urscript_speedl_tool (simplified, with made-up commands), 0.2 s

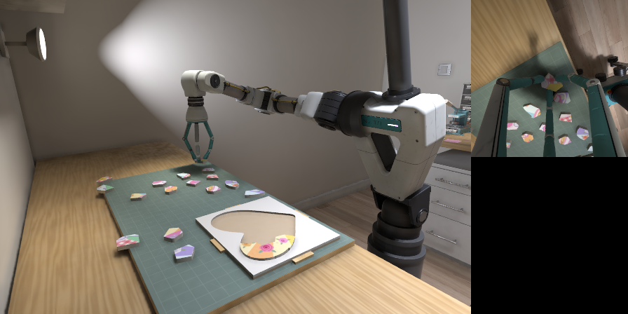R -150 316 1066, 0 100 -1, 89 0 -45, 28, tips 0 -19 199, 18 11 199, -18 11 199. Base. Camera 1169, -1 28 96, 100 3 0

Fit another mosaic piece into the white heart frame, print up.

speedl(in_tool([-0.135, 0.198, -0.035, -0.02, 0.02, 0.52]), a=5)
rq_move(236)
set_thumb([0.000, 0.000, 0.000])
set_index([0.000, 0.000, 0.000])
set_middle([0.000, 0.000, 0.000])
set_base([0.000, 0.000, 0.00])
